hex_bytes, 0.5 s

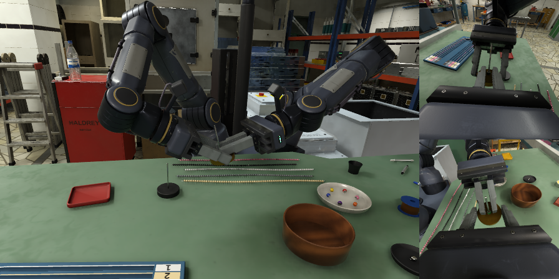R 30 219 497, 87 46 21, 23 0 -97, 55. L 37 212 500, -90 29 -32, -32 3 95, 14. Camera 1251, 1 36 93, 100 -3 0

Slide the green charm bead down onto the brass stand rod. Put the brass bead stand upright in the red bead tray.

7F57F97EF7F47FF80994F80A7FD5A1800800800DEE
